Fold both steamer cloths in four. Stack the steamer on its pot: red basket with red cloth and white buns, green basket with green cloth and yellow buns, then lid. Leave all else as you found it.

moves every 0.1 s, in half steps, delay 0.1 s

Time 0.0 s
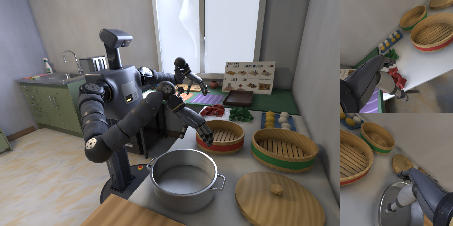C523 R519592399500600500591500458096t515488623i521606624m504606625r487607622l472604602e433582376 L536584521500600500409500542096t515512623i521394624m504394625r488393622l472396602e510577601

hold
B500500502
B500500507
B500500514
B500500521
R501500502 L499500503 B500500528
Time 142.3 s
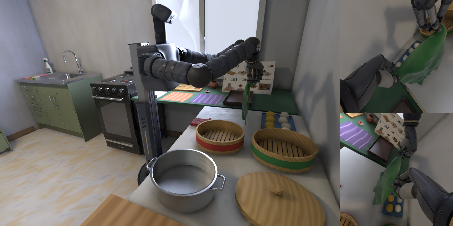C523 R604562481500600500559500581000t515554619i524553625m504551623r488550622l472552609e527535420 L625565525500600500429500570000t516455622i522445625m504445624r487449622l472448609e588546614

R501500497500496500500 L497486502506500494500
L498492501
hold
hold
hold
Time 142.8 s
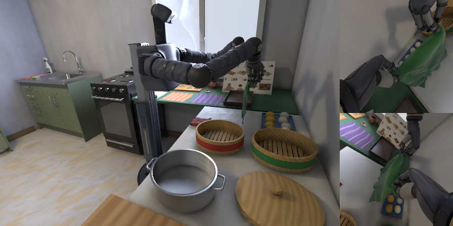C523 R604563481501600500557500582000t515554619i524553625m504551623r488550622l472552609e527535420 L624563525503600504429500570000t516455622i522445625m504445624r487449622l472448609e588544613

hold
hold
hold
hold
hold
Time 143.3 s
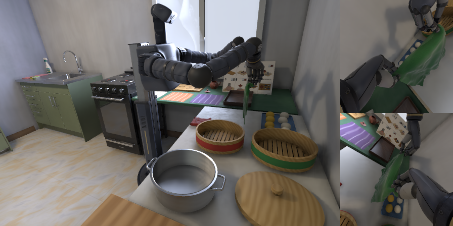C523 R604563481501600500557500582000t515554619i524553625m504551623r488550622l472552609e527535420 L624563525503600504429500570000t516455622i522445625m504445624r487449622l472448609e588544613

hold
hold
hold
R507502500 L507502500
R517504497 L518502498498500501500
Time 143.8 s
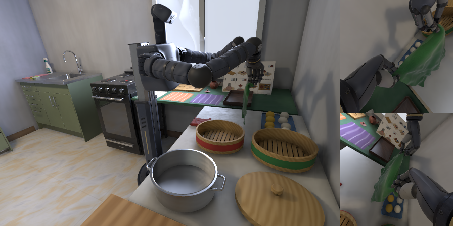C523 R604563481501600500557500582000t515554619i524553625m504551623r488550622l472552609e527535420 L625563525503600504429500570000t516455622i522445625m504445624r487449622l472448609e588545613

R527506498 L528504497
R534508498e518494517 L536504497497500502500
R536510497 L538508498
R534510498 L537508499497500502500
R528512499 L532510499
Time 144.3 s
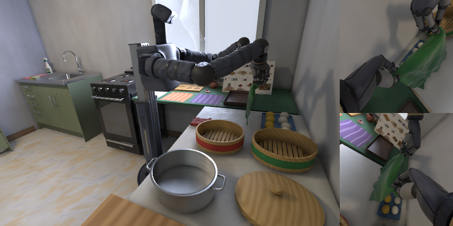C523 R613565480500600500557500582000t515554619i524553625m504551623r488550622l472552609e532535425 L634565524501600501429500571000t516455622i522445625m504445624r487449622l472448609e589545611

R522514501 L526512500498500501500
R516516500 L520514502498500501500
R512516500 L513516502498500501500
R505518501 L504516502
R498520504 L498518504
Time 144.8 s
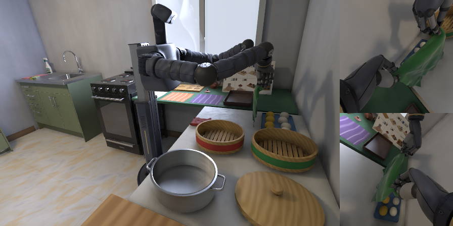C523 R617569480500600500557500582000t515554619i524553625m504552623r488550622l472552609e534536428 L638568524500600500429500571000t516455622i522445625m504445624r487449622l472448609e589547610

R487522506 L488520507
R479522508 L480522510
R476520510 L476520510
R474518511 L474516511
R472514512 L472514512
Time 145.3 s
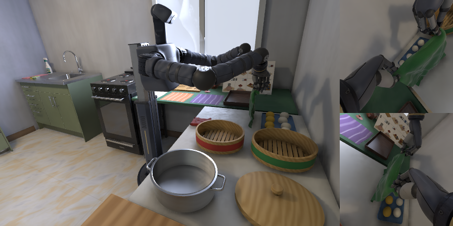C523 R612575483501600500557500582000t515554619i524553625m504552623r488550622l472552609e531540425 L634574527500600500429500571000t516455622i522445625m504445624r487449622l472448609e587550615

R472510512 L472512512
R472508512 L473510514
R471508511e486500485 L471508513e490494522
R471508513 L471506513
R471508513 L471508513
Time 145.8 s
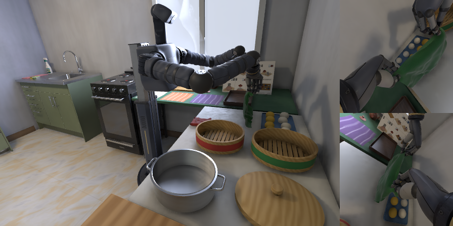C523 R605577486501600500557500582000t515554619i524553625m504552623r488550622l472552609e528541421 L626576530501600500429500571000t516455622i522445625m504445624r487449622l472448609e584550621

R472510512 L473510514
R474510511 L475512513
R474512511 L477512512
R474516511 L476514510
R476518510 L476516510
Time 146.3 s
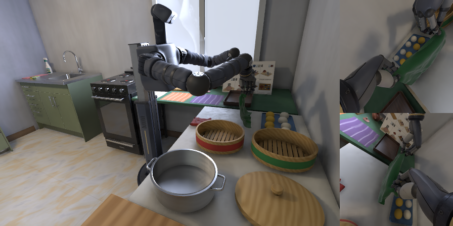C523 R598581489501600500557500582000t515554619i524553625m504552623r488550622l472552609e524543419 L619580533500600500429500571000t516455622i522445625m504445624r487449622l472448609e580551626

R477518509 L476518510
R477518509 L478520511
R477520509 L478522511
R478522511 L477522509
R478522511 L478522511
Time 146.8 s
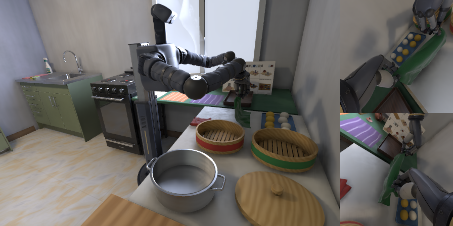C523 R592586492501600500557500582000t515554619i524553625m504552623r488550622l472552609e522546417 L613585536500600500429500571000t516455622i522445625m504445624r487449622l472448609e577552630

R479522508 L480522510
R477522509 L477522509
R477522509 L478522511
R477522509e492504495 L478522511
R477522509 L480520510
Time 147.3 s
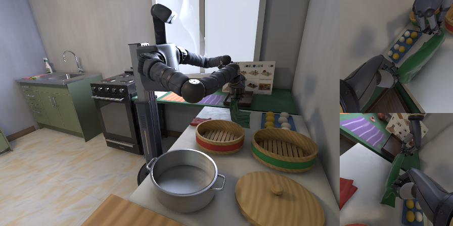C523 R586592495501600500557500582000t515554619i524553625m504552623r488550622l472552609e519549416 L608591539500600500429500571000t516455622i522445625m504445624r487449622l472448609e573553635

R479520508 L480520510
R477522509 L478522511
R477522509 L477524509
R480522510 L477522509
R480522510 L480522510
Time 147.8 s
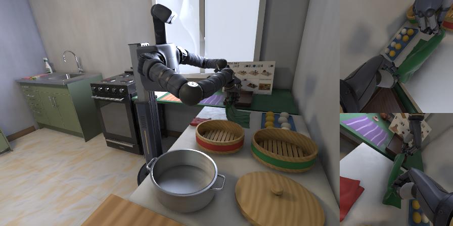C523 R581598497501600500557500582000t515554619i524553625m504552623r488550622l472552609e517552415 L602597541500600500429500571000t516455622i522445625m504445624r487449622l472448609e570554638

R478522511 L478522511
R477522509 L478522511
R477520509 L477520509
R476518510 L477518509
R476516510 L477516512
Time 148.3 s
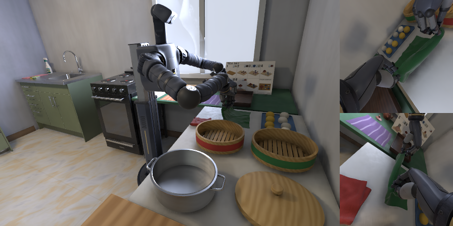C523 R575603500501600500557500582000t515554619i524553625m504552623r488550622l472552609e514555415 L596602544500600500429500571000t516455622i522445625m504445624r487449622l472448609e566554641

R474514511 L475514513
R474512511 L475512513
R474510511 L474510511
R476508510 L474508511
R477506509 L477506509
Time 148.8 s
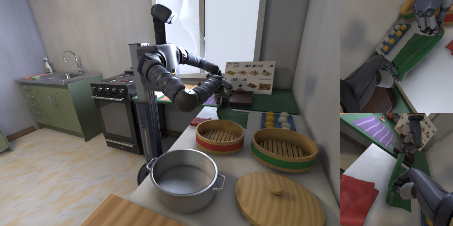C523 R568606503501600500557500582000t515554619i524553625m504552623r488550622l472552609e512558415 L590605547500600500429500571000t516455622i522445625m504445624r487449622l472448609e563553645

R484504508 L484504508
R489502505 L490502506
R495502503 L495502503
hold
L500500500
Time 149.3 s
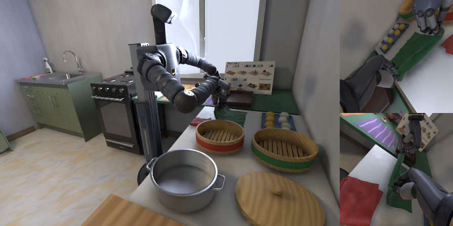C523 R566607504501600500557500582000t515554619i524553625m504552623r488550622l472552609e512559415 L587606548500600500429500571000t516455622i522445625m504445624r487449622l472448609e562553646

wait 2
R503500498 L503498498501500502500
R509500495 L509498495
R514500492 L516496492501500502500
R518500491 L520496490504500502500
R523500491 L523496488505500504500
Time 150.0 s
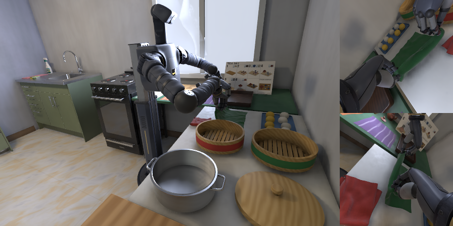C523 R568607503500600500557500582000t515554619i524553625m504552623r488550622l472552609e512559415 L589606547499600501429499571000t516455622i522445625m504445624r487449622l472448609e564554644

R528500488 L525498487503500505500
R527500486 L528498488505500504500
R525500487 L528498488505500504500e522504475
R523502488 L527500486506500506500e524504474
R523504488 L527502486506500506500
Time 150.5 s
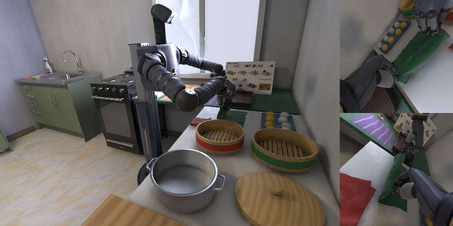C523 R574607500501600500557500582000t515554619i524553625m504552623r488550622l472552609e514557416 L596605544494600505429492570000t516455622i522445625m504445624r487449622l472448609e569556638

R522506489500498500500 L527504486506500506500
R522508489500496500500 L525508487507500507500
R520510490500494500500e509492504 L525512487507500507500
R520512490500494500500 L524514485507500507500
R520512490500494500500 L525516487509500506500
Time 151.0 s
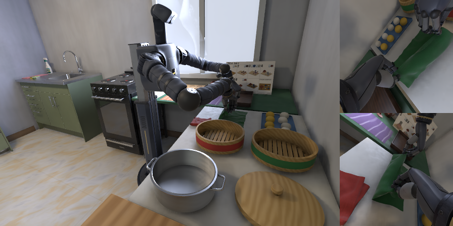C523 R580609497500600500554500584000t515554619i524553625m504552623r488550622l472552609e516557417 L603607540488599511430483570000t516455622i522445625m504445624r487449622l472448609e574559630

R519514489499494503500 L525518487509500506500
R519514489500494500500 L525516487507500507500
R520514490500494500500 L523516488508500509500
R518514491500496500500 L520516487507500507500
R520514490500496500500 L522518486509500506500
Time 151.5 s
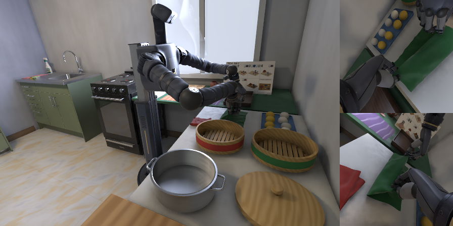C523 R585613494499600500550500587000t515554619i524553625m504552623r488550622l472552609e518558419 L609612537480596519432473568000t516455622i522445625m504445624r487449622l472448609e579561621

R520516490500496500500 L523518488509500506500
R518516491500496500500 L522518489507500507500
R516516492 L522518489507500507500
R515518491499498498500 L520520487507500507500
R515516491500498500500 L517520490509500506500
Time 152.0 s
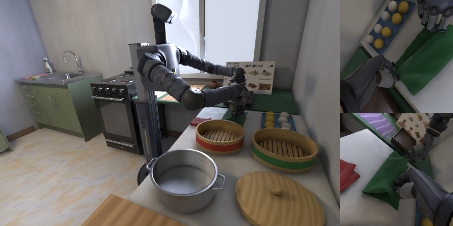C523 R590617492499600500547500588000t515554619i524553625m504552623r488550622l472552609e520560421 L615617534474593525434463566000t516455622i522445625m504445624r487449622l472448609e582563612

R514514492500498500500 L514518492508500505500
R511510495 L512512493505500504500
R506508499500498500500 L510508496
R503504498
hold
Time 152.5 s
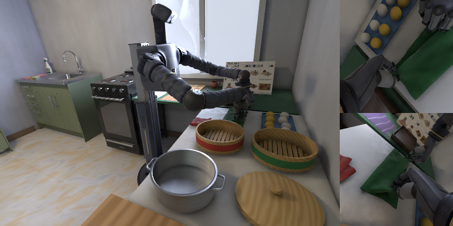C523 R593620491499600500545500589000t515554619i524553625m504552623r488550622l472552609e521561423 L618620533470591530436458564000t516455622i522445625m504445624r487449622l472448609e584564607

hold
hold
hold
R500500500500498500500 L502500499501500502500
R502500499500494500500 L502502499502500503500
R505502497500490500500 L503502498505500504500
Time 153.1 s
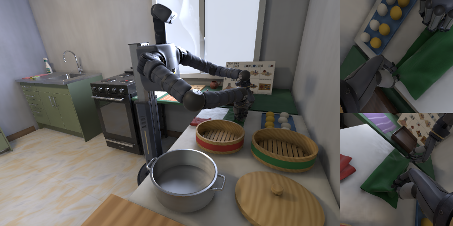C523 R594621490500600500544500590000t515554619i524553625m504552623r488550622l472552609e521561423 L618620532469590530436457564000t516455622i522445625m504445624r487449622l472448609e584564606

R507502496500488500500 L505502497505500504500
R509502495500484500500 L507504496505500504500
R507504493500482500500 L507504496506500506500
R509504495499482498500 L508504498507500507500
R509504495500482500500 L508504498507500507500
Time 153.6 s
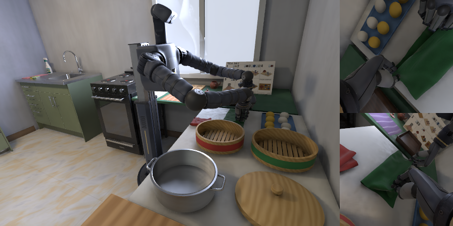C523 R596621489500600500530500595000t515554619i524553625m504552623r488550622l472552609e524562426 L619621532464587535439450561000t516455622i522445625m504445624r487449622l472448609e586564601

R509502492500482500500 L508504498506500506500
R509502492500482500500 L507504496508500505500
R509502495500484500500 L508504498508500505500
R507504496500486500500 L506504499505500504500
R505502497500490500500 L504502500502500503500
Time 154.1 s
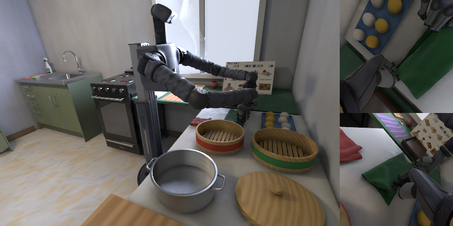C523 R598622488500600500515500599000t515555619i524553625m504552623r488550622l472552609e527562430 L621622531460583540441444558000t516455622i522445625m504445624r487449622l472448609e587563596

R502500496499492498500 L502502499502500503500
R501500497 L502500499
hold
hold
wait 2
R501502497499500503500
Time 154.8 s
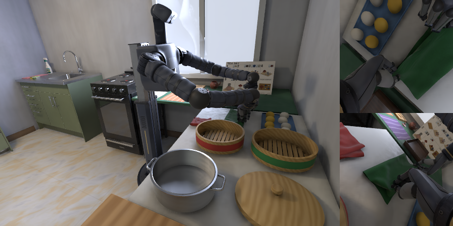C523 R599622487501600500512500599000t515555618i524553625m504552623r488550622l472552609e528562431 L621623531459582540442442558000t516455622i522445625m504445624r487449622l472448609e587563594

R503504493
R505504492
R504504491 L501502502502500499500
R504504491
R502504492 L503500501
